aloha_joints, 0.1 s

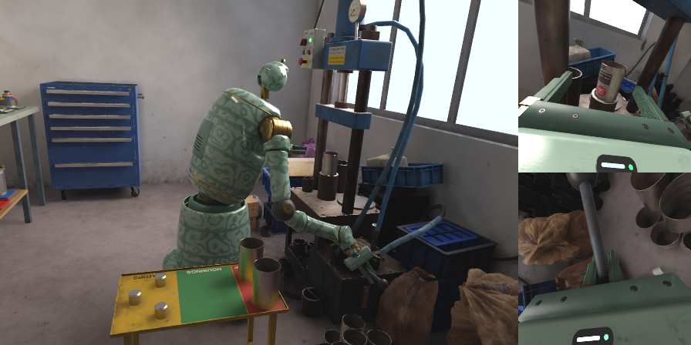R joints 20 25 2 76 -8 -56 -40, 509 -558 362, 37 -63 -68, -84 8 -54, 13. L joints 15 55 -14 129 -47 -7 -84, 586 218 714, 85 -53 3, -53 -85 0, 110. Torso joints 38. Base. Camera -408 -1512 1141, 37 89 -28, 93 -37 5
[0.254, 0.954, -0.249, 2.248, -0.825, -0.129, -1.468, 1.00, 0.341, 0.440, 0.040, 1.331, -0.133, -0.986, -0.694, 0.12, 0.038, 0.000, 0.000, 0.000]

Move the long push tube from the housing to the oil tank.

[0.255, 0.954, -0.249, 2.247, -0.825, -0.129, -1.468, 1.00, 0.355, 0.434, 0.039, 1.321, -0.142, -0.993, -0.690, 0.00, 0.038, 0.000, 0.000, -0.001]
